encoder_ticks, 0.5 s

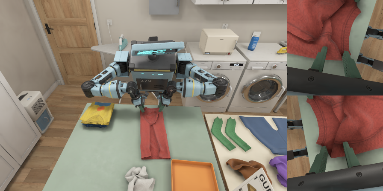R joints 110 39 -81 132 86 -77 -2, 361 -61 28, -2 35 -94, 100 7 0, 36. L joints 123 41 -94 137 84 -68 11, 349 68 27, 3 -34 -94, -100 -7 -1, 36. Torso joints 344. Base. Camera 1254 19 869, -78 -6 -62, -7 100 -1
3304,2496,1126,3554,3021,1177,2022,36,3442,2513,980,3608,3005,1276,2178,36,344,0,0,2048

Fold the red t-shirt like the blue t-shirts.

3288,2497,1114,3550,2998,1185,2018,36,3424,2515,968,3608,2978,1285,2173,36,344,0,0,2048
